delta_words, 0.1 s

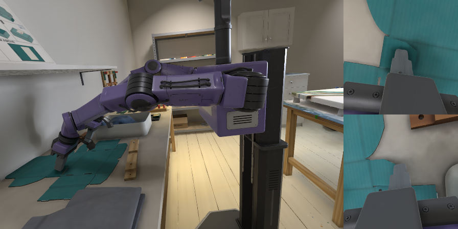R -483 329 878, -49 87 -8, -3 7 100, 0. L -486 338 632, -50 87 0, 1 1 100, 0. Base. Camera 363, -2 25 97, 100 9 0

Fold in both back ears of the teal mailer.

R left 3 up 20 near 20 tipnear 3 ccw 2 L left 1 down 10 away 1 tipright 1 B500500500
